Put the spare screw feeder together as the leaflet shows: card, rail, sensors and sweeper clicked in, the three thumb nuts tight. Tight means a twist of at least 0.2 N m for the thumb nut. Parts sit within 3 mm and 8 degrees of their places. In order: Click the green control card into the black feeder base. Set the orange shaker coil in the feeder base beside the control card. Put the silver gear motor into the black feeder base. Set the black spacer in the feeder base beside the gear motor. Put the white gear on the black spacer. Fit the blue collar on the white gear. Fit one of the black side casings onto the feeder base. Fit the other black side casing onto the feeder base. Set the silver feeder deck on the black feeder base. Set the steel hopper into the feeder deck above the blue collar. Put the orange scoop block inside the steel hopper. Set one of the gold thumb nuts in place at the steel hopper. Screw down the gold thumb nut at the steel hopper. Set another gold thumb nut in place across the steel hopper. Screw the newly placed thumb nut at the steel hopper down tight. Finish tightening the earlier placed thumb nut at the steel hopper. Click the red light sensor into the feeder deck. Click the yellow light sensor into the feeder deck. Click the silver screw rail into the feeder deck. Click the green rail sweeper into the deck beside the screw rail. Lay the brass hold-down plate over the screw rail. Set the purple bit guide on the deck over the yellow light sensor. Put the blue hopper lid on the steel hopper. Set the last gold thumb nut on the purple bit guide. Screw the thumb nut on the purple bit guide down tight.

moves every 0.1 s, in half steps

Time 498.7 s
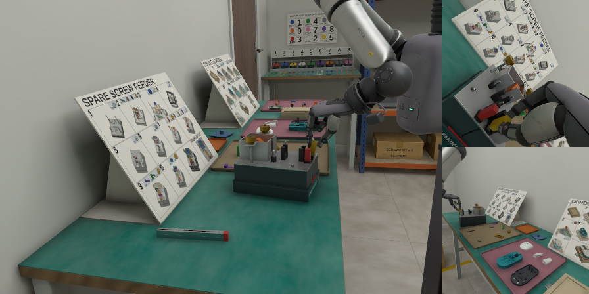C518 R547559447479594526414469541002t513529605i514549606m506536557r492535551e564478484

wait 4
R502500501
hold
hold
hold
R501500503
R500502507500502500500
R498502511
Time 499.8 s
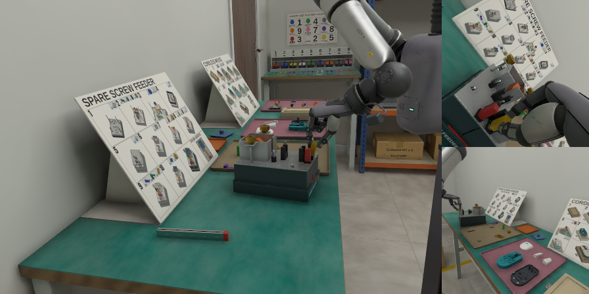C518 R547559448479594526414469541002t513529605i514549606m506536557r492535551e564478484

R498504511499502502500
R498504506
R499504502
R500504500
R501504498
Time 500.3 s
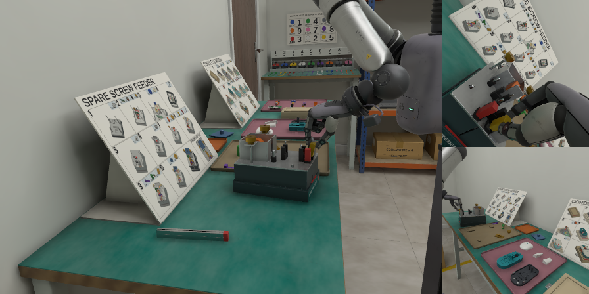C518 R546560449478594526415469542002t513529605i514549606m506536557r492535551e564478484

R501504498
hold
R501502498
hold
R502502497
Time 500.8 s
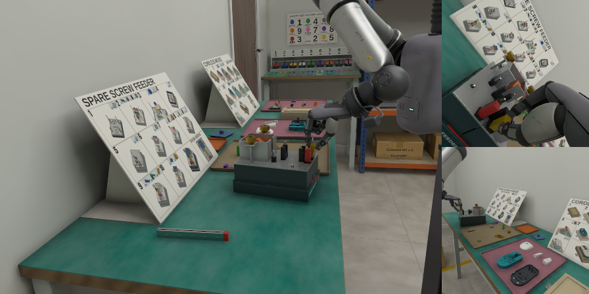C518 R547561449478594526415469542002t513529605i514549606m506536557r492535551e564479484

hold
R502502497
hold
R501504498
R500504500
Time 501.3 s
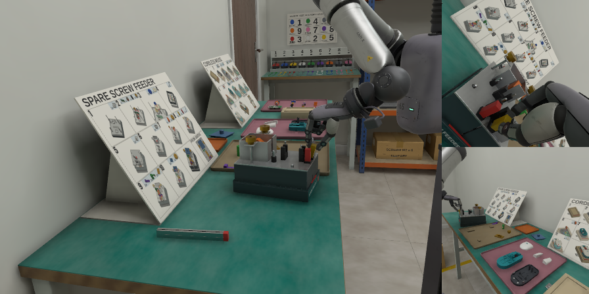C518 R547561449478594526415469542002t513529605i514549606m506536557r492535551e564479483

R501504503496500502500
R503502507491498504500
R504502509487496506500
R504502509484496507500
R504504509483496508500
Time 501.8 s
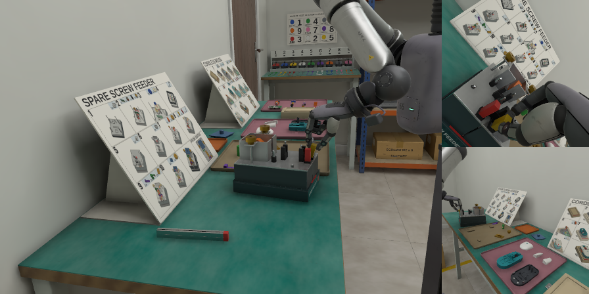C518 R547561449475595520415469542001t513529605i514549606m506536557r492535551e564478485

R504504509484496507500
hold
R501504506493498503500
hold
hold
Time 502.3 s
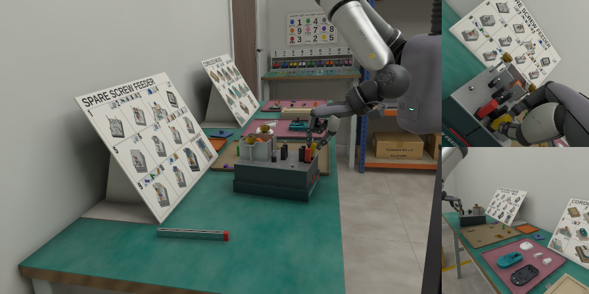C518 R547561450471595512415469543001t513529605i513549606m506536557r492535551e565476488

hold
hold
R499502502
R499500502501500498500
R498498499500500496500
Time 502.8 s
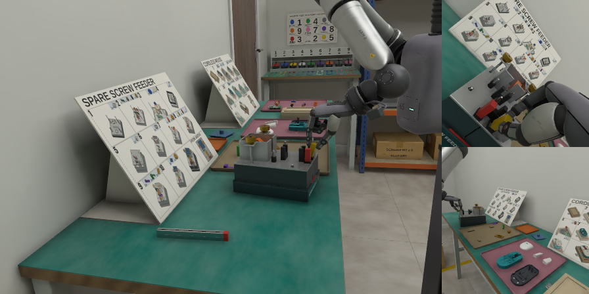C518 R547561450472595512415469543001t513529605i513549606m506536557r492535551e565476488

R497496498501500491500
R498496496501502491500
R498496496501502491500
R498498496500502493500
R499498497500500496500
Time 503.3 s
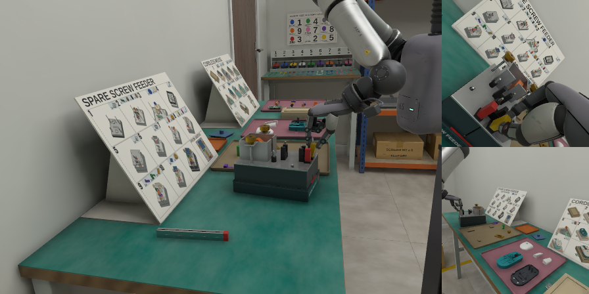C518 R547560450477597513414474544001t513529605i513549606m506536557r492535551e564476490

Re494506506
hold
hold
hold
hold
R500500500502500504500
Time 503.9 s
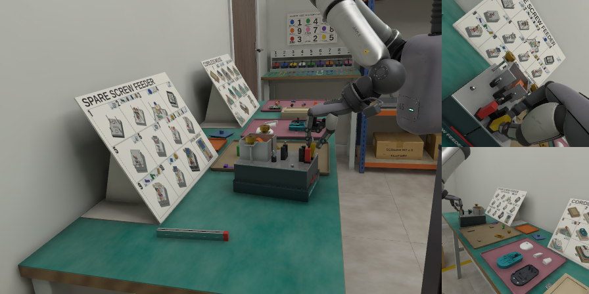C518 R547560450478597513414474543001t513529605i513549606m506536557r492535551e563477490

R498500499503498507500
R498502499503498507500
hold
R500504500501500503500
R502502501499500502500
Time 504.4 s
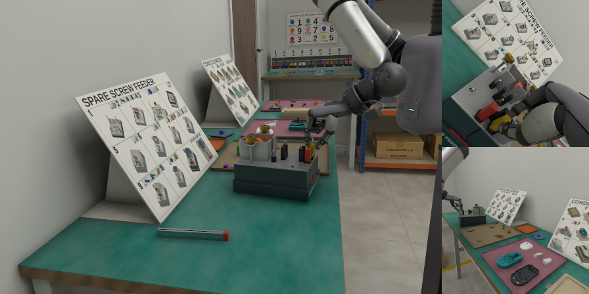C518 R546561450474596514414471542001t513529605i513549606m506536557r492535551e564477489

R502502501
R502502501497500501500
hold
R503500499497500501500
R504500500
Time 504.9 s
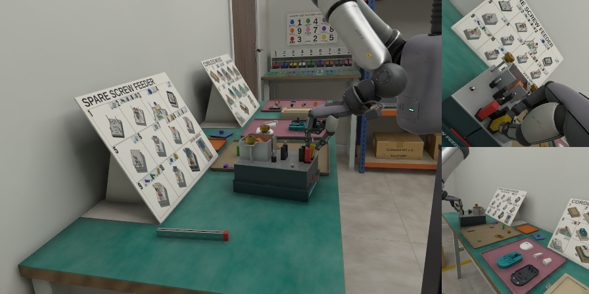C518 R547561450474596513414471543001t513529605i513549606m506536557r492535551e564477489

R504500500496498502500
hold
R502502501
R500502500499500502500
R500502500499500502500
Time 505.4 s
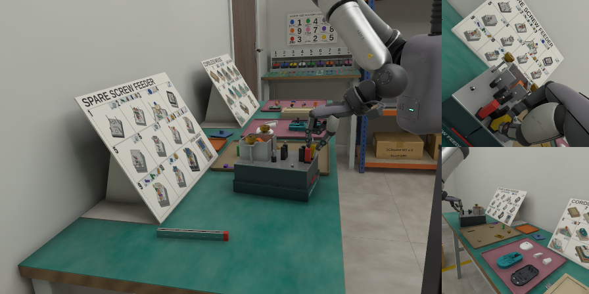C518 R547561450473596511414471543001t513529605i513549606m506536557r492535551e564477489

R500502500
hold
R499502502
hold
hold
hold
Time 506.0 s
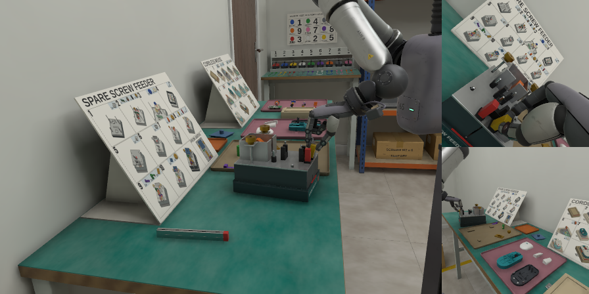C518 R547562450472595510415470543001t513529605i513549606m506536557r492535551e564477489

hold
R500500500t500503499i500496499
Rt499500500i500499500
Rt500499500i500502500
R501500498t500497500i500503500
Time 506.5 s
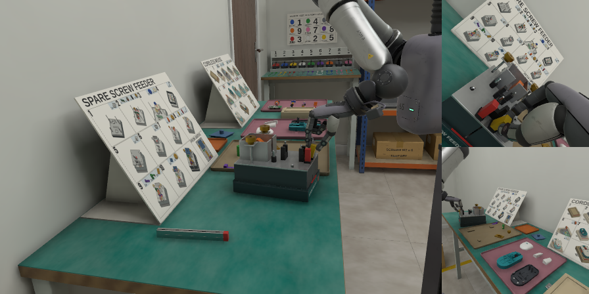C518 R547561450472595511414470543004t513528605i513551606m506536557r492535551e564477489

R501498498t501496500i500504500
R501494498t500496500i499504500
R500492500t500498500i499504500
R496492502i500504500
R493494503i500504500
